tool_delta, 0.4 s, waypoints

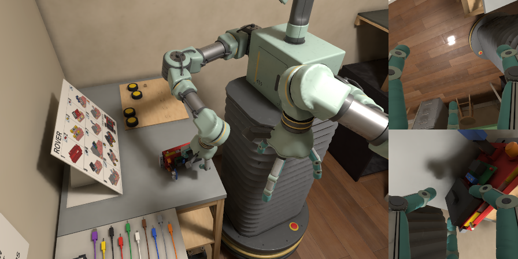R -6 755 693, -22 89 39, -39 -45 81, 64, tips 0 -40 147, 37 16 147, -36 17 147. L 195 512 415, 0 100 0, -41 0 91, 142, tips 0 82 147, 71 -41 147, -71 -41 147. Base. Camera 825, -2 67 74, 100 2 0

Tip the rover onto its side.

R500482503501499500486t500500500i474496494m524497494 L500501500500500500500 B500500500
